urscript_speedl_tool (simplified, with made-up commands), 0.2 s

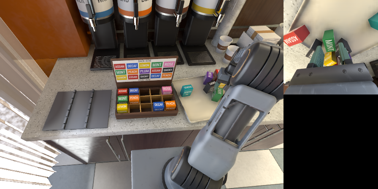R 420 545 458, 0 100 0, -93 0 36, 43. Base. Head -4 53. Camera 646, 0 80 60, 100 0 0

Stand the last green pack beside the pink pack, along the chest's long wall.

speedl(in_tool([-0.015, -0.015, 0.073, 0.00, 0.00, 0.00]), a=5)
rq_move(138)
set_base([0.000, 0.000, 0.00])
set_head([0.00, 0.00])
